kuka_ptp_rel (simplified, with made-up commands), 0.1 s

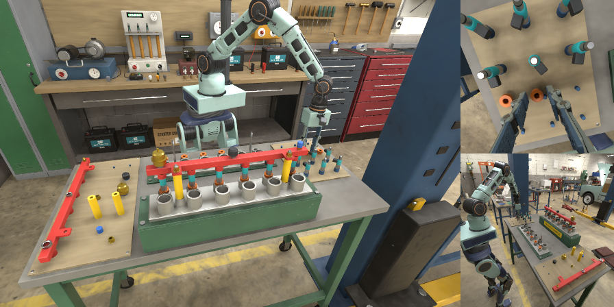R joints -16 46 15 94 -16 42 53, 507 239 34, 0 -1 -100, -25 -97 1, 40. Torso joints 420. Base. Camera 1110 -516 567, -73 43 -54, 49 87 3

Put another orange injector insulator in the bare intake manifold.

GRIP(18.7)
